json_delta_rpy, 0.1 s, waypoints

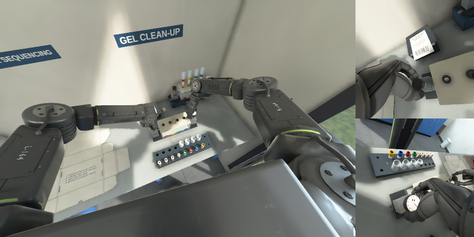R 538 -223 913, 18 -21 -96, -60 75 -28, 44, tips 12 11 105, 20 67 106, 5 67 105, -8 34 56, -18 33 50. L 504 45 913, -23 -15 -96, -82 -50 28, 31, tips 13 -17 105, 20 -62 106, 5 -61 105, -8 -34 55, -18 -33 49. Base. Head -14 56. Camera 124 -18 1532, 54 -13 -83, -24 -97 0

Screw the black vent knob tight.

{"right": {"position": {"x": 0.1, "y": 0.0, "z": 0.1}, "rotation": {"roll": -0.3, "pitch": 0.2, "yaw": 22.2}, "thumb": {"thumb_x": 0.0, "thumb_y": -0.8, "thumb_z": 0.0}, "index": {"index_x": 0.0, "index_y": -0.6, "index_z": 0.0}, "middle": {"middle_x": -0.1, "middle_y": -0.5, "middle_z": 0.0}, "ring": {"ring_x": -0.1, "ring_y": 0.2, "ring_z": -0.8}, "little": {"little_x": 0.6, "little_y": 1.1, "little_z": -1.1}}, "left": {"position": {"x": 0.0, "y": -0.2, "z": 0.2}, "rotation": {"roll": 0.2, "pitch": 0.0, "yaw": 22.3}, "thumb": {"thumb_x": 0.4, "thumb_y": 0.5, "thumb_z": 0.0}, "index": {"index_x": 1.0, "index_y": 0.4, "index_z": 0.0}, "middle": {"middle_x": 0.0, "middle_y": 0.9, "middle_z": -0.1}, "ring": {"ring_x": 0.0, "ring_y": 0.0, "ring_z": -0.3}, "little": {"little_x": 0.1, "little_y": -0.2, "little_z": -0.9}}}
